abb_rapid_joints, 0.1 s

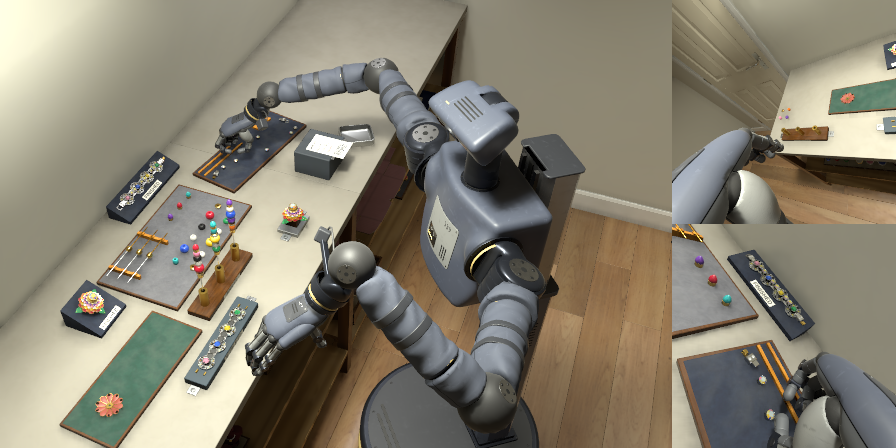R joints 77 93 -92 77 96 -37 -3, 471 -668 38, 3 -1 -100, 97 -24 4, 7, tips 18 31 106, 18 62 107, 7 44 74, -10 40 66, -21 39 59. L joints 110 57 -68 98 82 -99 38, 531 301 374, 0 0 -100, -100 0 0, 96, tips 15 12 123, 21 -106 124, 4 -106 125, -13 -107 122, -28 -104 102. Torso joints 657. Base. Camera 676 1073 1420, -20 -69 -69, -96 27 1
T_ROB_R: MoveAbsJ [77.4,92.5,-92.3,77.3,96.2,-36.6,-3.4], vmax, fine, tool0;
T_ROB_R: g_MoveTo 6.7;
T_ROB_R: Set_thumb [17.7,31.3,106.3];
T_ROB_R: Set_index [18.4,62.2,107.2];
T_ROB_R: Set_middle [6.6,43.7,73.9];
T_ROB_R: Set_ring [-10.1,40.4,66.0];
T_ROB_R: Set_little [-21.4,38.9,59.2];
T_ROB_L: MoveAbsJ [109.9,56.7,-67.7,97.5,81.8,-99.0,38.5], vmax, fine, tool0;
T_ROB_L: g_MoveTo 96.0;
T_ROB_L: Set_thumb [15.1,12.0,123.1];
T_ROB_L: Set_index [21.1,-105.7,124.2];
T_ROB_L: Set_middle [4.0,-106.2,125.3];
T_ROB_L: Set_ring [-12.5,-106.9,121.5];
T_ROB_L: Set_little [-28.1,-104.4,102.2];
Set_torso [656.6];
Set_base [0.0,0.0,0.0];

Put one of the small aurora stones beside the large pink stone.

T_ROB_R: MoveAbsJ [76.7,92.2,-92.8,77.0,96.5,-35.5,-3.6], vmax, fine, tool0;
T_ROB_R: g_MoveTo 7.3;
T_ROB_R: Set_thumb [17.7,31.2,106.2];
T_ROB_R: Set_middle [6.5,43.4,73.4];
T_ROB_R: Set_ring [-9.7,40.1,65.4];
T_ROB_R: Set_little [-21.1,38.9,59.2];
Set_base [-0.3,0.0,0.0];
